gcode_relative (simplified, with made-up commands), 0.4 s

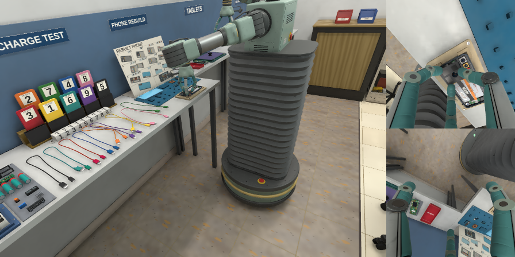R 380 -246 1082, 0 0 -100, 0 100 0, 142, tips 0 -82 147, 71 41 147, -71 41 147. L 385 271 839, 0 0 -100, 100 -1 0, 37, tips 0 25 146, 24 -12 147, -24 -12 147. Base. Camera -298 1200 1310, 49 -68 -54, -84 -54 -8

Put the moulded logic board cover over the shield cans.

T2 G91 G1 X0.3 Y0.1 Z-3.5 A0.0 B0.0 C0.0 S22.2
